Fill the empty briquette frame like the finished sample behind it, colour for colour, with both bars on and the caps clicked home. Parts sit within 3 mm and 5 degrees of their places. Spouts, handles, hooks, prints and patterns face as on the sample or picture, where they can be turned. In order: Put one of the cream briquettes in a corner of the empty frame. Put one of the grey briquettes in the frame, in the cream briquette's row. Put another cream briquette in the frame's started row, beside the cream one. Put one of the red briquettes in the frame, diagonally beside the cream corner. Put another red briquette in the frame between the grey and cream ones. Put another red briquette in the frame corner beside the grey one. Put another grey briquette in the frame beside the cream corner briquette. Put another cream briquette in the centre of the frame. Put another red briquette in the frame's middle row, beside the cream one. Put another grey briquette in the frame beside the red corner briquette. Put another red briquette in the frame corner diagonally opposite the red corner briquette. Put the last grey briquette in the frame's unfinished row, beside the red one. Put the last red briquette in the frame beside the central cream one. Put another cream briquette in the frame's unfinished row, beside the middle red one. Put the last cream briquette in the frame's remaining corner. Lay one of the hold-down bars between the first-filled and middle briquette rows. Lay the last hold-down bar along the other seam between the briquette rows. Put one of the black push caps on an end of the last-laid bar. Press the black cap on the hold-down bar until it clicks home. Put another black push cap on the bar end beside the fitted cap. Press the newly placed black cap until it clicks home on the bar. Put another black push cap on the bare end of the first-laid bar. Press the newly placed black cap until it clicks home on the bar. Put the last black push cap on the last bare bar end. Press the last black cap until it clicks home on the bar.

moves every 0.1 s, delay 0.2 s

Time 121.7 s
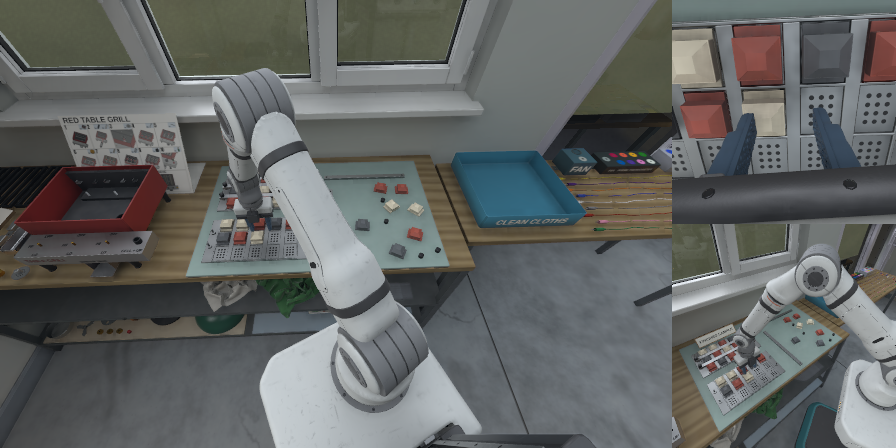C552 R436679390499600501599500515047e472547344 E473552

R549495526500484500500
R549496526500484499500
R549496526500484499500
R549496526500484500500
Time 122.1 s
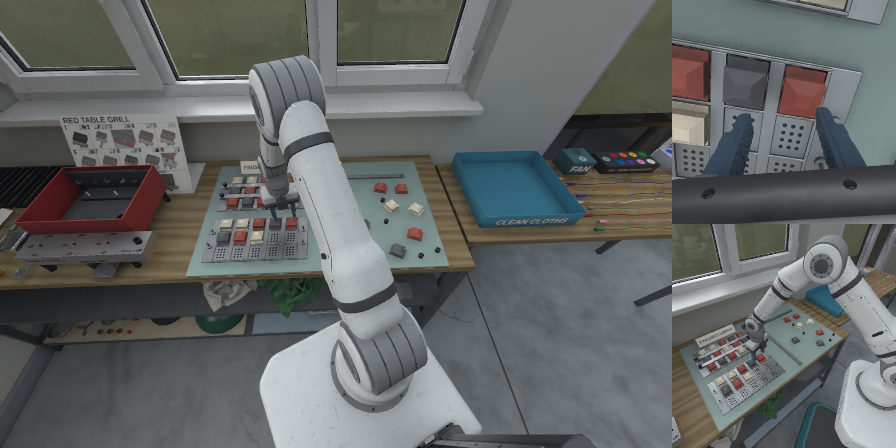C552 R454677400499600500594501534053e481546348 E473552

R549496526500484500500
R549497526500485500500
R549498527501485499500
R549499526500484499500
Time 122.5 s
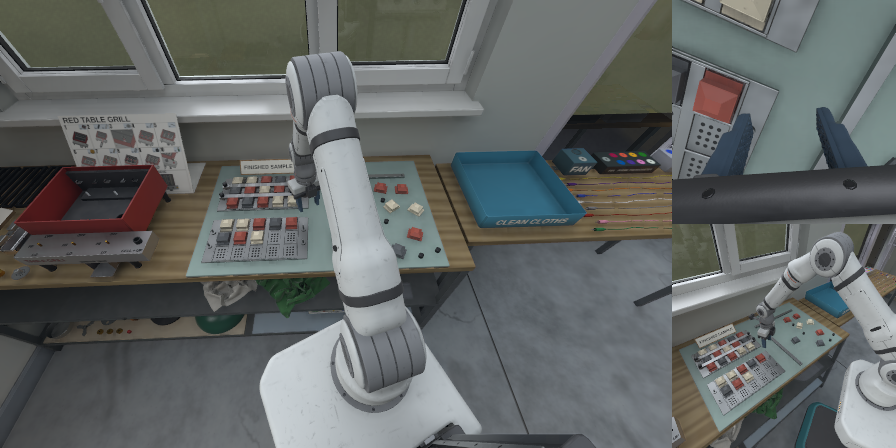C552 R474675411499600500584501554053e493546353 E473552

R549500526500484500500
R549500526500484500500
R549502526501484500500
R549502526501484499500
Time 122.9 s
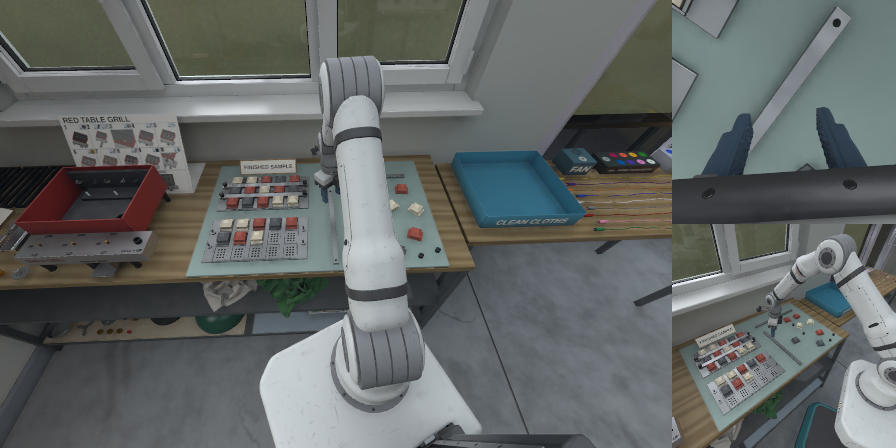C552 R497674423499600500568501574053e507551359 E473552

R549504526500485499500
R549505526500485500500
R548506526500485500500
R547506526500485500500
